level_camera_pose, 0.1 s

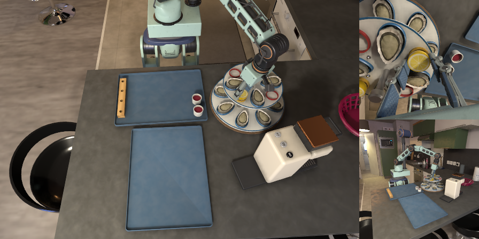R 246 808 647, -13 98 16, -80 0 -60, 48. Base. Camera 973, -1 84 54, 100 1 0
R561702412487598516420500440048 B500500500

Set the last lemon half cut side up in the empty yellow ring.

R561702412488598516420500440060
